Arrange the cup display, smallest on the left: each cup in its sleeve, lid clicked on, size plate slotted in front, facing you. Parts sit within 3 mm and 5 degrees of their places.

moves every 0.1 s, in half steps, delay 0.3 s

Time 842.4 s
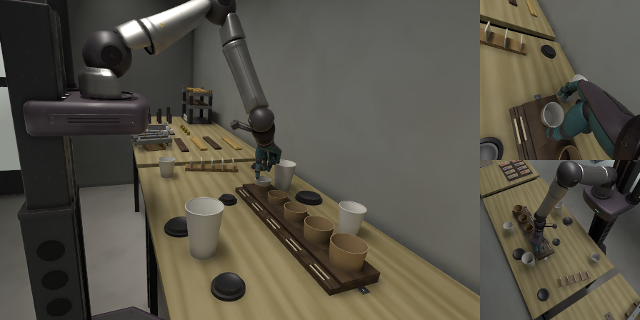C518 R526589498498600501544500590075t515502625i524591626m506592625r490540566l478539560e480458487

R369486544500434500500
R367490544500428500500
R367492544500424500500
R365494545500422500500e451488540
R367496544500424500500
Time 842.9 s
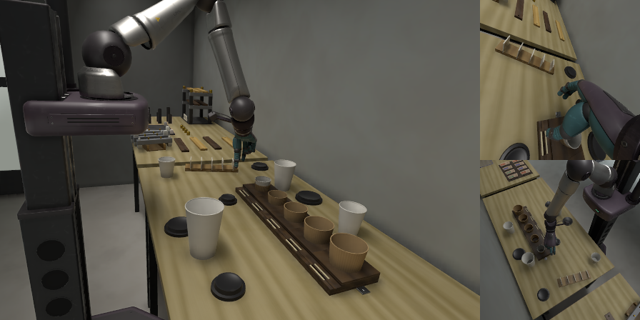C518 R502583507499600500515500599075t515502625i524592626m506592625r490540566l479539560e471450491

R367498544502426500500
R367500543502428500500
R367502543502434500500
R367506541500442500500
R367508541500452500500
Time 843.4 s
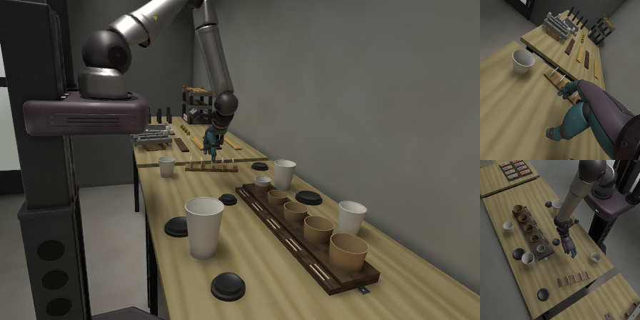C518 R475582517500600499462501593075t515502625i524592626m506592625r490540566l479539560e461447498

R372510538500466500500
R382512534500478500500
R403514525
R426516517
R455518511
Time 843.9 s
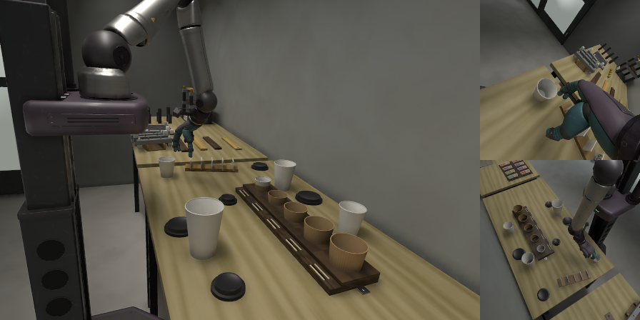C518 R448583526500600499429501570075t515502625i524592626m506592625r490540566l479539560e449446506

R476518504
R490514500
R498508498
R500504498
hold
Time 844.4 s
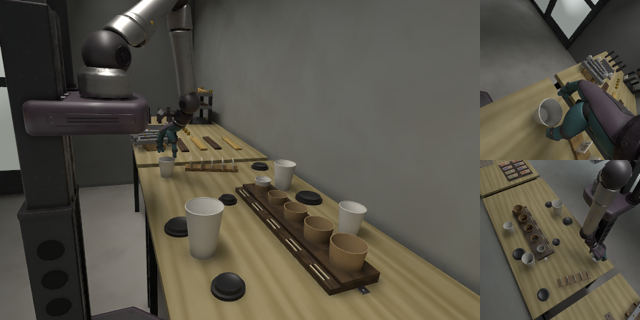C518 R433587530500600499426501567075t515502625i524592626m506592625r490540566l479539560e444448510

hold
hold
R498506498502500500500i500501500
R498516498t500505500i499499500m500497500r500500499l500500499
R497526496t500501500i500499500m500499500r500500501l500501500
